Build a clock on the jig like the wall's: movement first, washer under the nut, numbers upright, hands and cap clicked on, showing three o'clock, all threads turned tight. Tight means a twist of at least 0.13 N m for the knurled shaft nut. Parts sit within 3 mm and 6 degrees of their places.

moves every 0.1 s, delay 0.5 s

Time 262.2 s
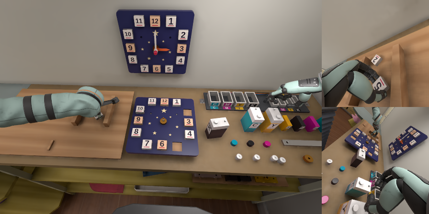C552 R596601324501600499411501545013t514522591i515557591m505537562e632560245 L434632339500600500564500423027t513481604i518442605m503441605e388566283 E503544

L520484489500519500500
L521487488500519500500e500494500
L523490488500519499500e501496501
L524493488500519499500e501498502
L524495487500519500500
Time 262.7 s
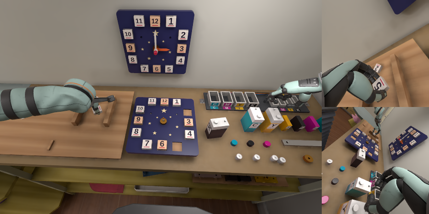C552 R597601324501600499411501545013t514522591i515557591m505537562e632560245 L438620337500600500542500409027t513481604i518442605m503442605e384560280 E503544

L524496487500519500500
L524497487500519499500
L524497487500519499500
L523498487500519500500
L524498487499519500500
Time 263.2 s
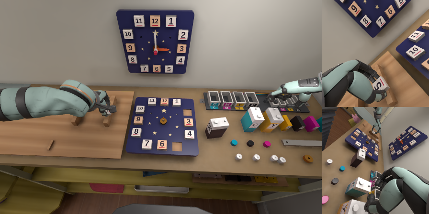C552 R596601324501600499411501545013t514522591i515557591m505537562e632560245 L451615331500600501507501400027t513481604i518442605m503442605e383557280 E503544

L524499487499519500500
L524499488500519499500
L524499487500519499500
L524498487500519500500
L524498487500518500500
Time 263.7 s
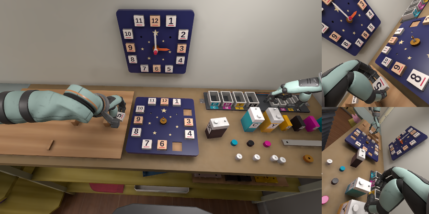C552 R596601324501600499411501545013t514522591i515557591m505537562e632560245 L464614324500600500471500404027t513481604i518442605m503442605e385558282 E503544

L524499487500519499500
L524499487500519499500
L524499487500519500500
L524499487500519500500
L524498487500519499500
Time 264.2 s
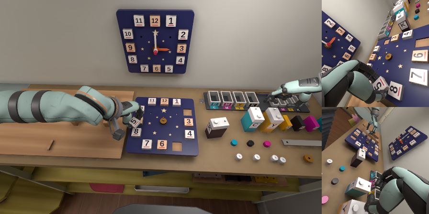C552 R596601324501600499411501545013t514522591i515557591m505537562e632560245 L478614317500600500438500421027t513481604i518442605m503442605e390561287 E503544

L523499487500519499500
L523499487500518500500
L524499487500518500500
L524500487500519500500
L523501487500519500500
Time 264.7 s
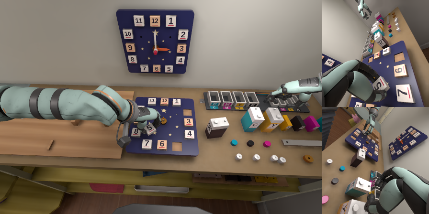C552 R596601324501600499411501545013t514522591i515557591m505537562e632560245 L492614311500600500414500449027t513481604i518442605m503442605e397563292 E503544

L523502487499519499500
L519506489500516499500
L513512492500512500500
L507512495500507500500
L502506498
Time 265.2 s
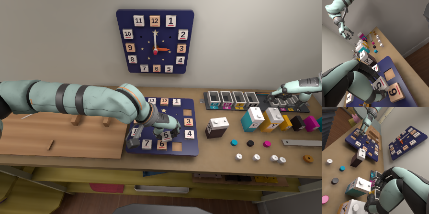C552 R596601324501600499411501545013t514522591i515557591m505537562e632559245 L506615304500600500402500482027t513481604i518442605m503442605e408563299 E503544

hold
hold
hold
L498500499499501499500
L498502500498502499500
